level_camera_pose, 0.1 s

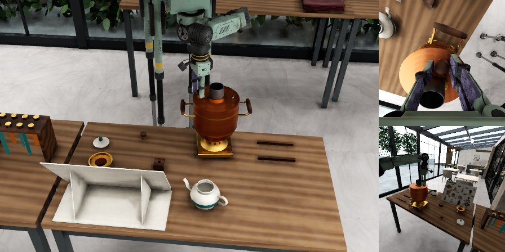R 38 932 1339, 0 100 0, -34 0 94, 33. Base. Camera 1243, 0 64 77, 100 0 0
R509733585500600500466500594033 B500500500

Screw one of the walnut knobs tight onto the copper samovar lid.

R510733585500600500447500585033
